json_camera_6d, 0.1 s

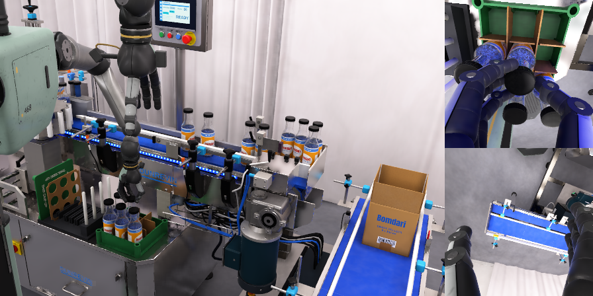R -172 -72 905, -4 91 41, 6 -41 91, 126, tips 0 -75 145, 23 74 147, 0 74 147, -23 74 147. L -382 208 1832, -7 89 44, 89 26 -37, 34, tips 0 28 144, 23 -10 147, 0 -24 146, -23 -11 147. Base. Camera 1146, 4 -91 -40
{"right": {"position": [-0.172, -0.072, 0.905], "rotation": [-0.997, -0.060, 0.043, 0.063, -0.406, 0.912], "gripper": 0.126, "thumb": [0.000, -0.075, 0.145], "index": [0.023, 0.074, 0.147], "middle": [0.000, 0.074, 0.147], "ring": [-0.023, 0.074, 0.147]}, "left": {"position": [-0.382, 0.208, 1.832], "rotation": [0.449, -0.367, 0.815, 0.890, 0.259, -0.374], "gripper": 0.034, "thumb": [0.000, 0.028, 0.144], "index": [0.023, -0.010, 0.147], "middle": [0.000, -0.024, 0.146], "ring": [-0.023, -0.011, 0.147]}, "base": [0.000, 0.000, 0.000]}

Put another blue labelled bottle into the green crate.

{"right": {"position": [-0.172, -0.072, 0.905], "rotation": [-0.997, -0.059, 0.043, 0.064, -0.407, 0.911], "gripper": 0.126, "thumb": [0.000, -0.075, 0.145], "index": [0.023, 0.074, 0.147], "middle": [0.000, 0.074, 0.147], "ring": [-0.023, 0.074, 0.147]}, "left": {"position": [-0.383, 0.210, 1.832], "rotation": [0.449, -0.367, 0.815, 0.890, 0.259, -0.374], "gripper": 0.020, "thumb": [0.000, 0.005, 0.136], "index": [0.023, 0.003, 0.142], "middle": [0.000, -0.010, 0.141], "ring": [-0.023, 0.000, 0.142]}, "base": [0.000, 0.000, 0.000]}
